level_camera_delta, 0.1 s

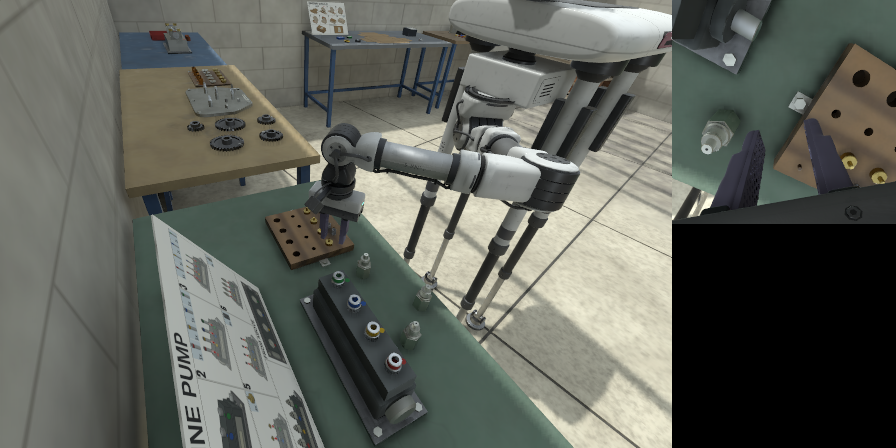R 32 485 544, 0 100 -2, -94 1 34, 33. Base. Camera 596, 5 64 77, 100 -8 0

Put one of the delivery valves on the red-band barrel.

R497525540500500500500
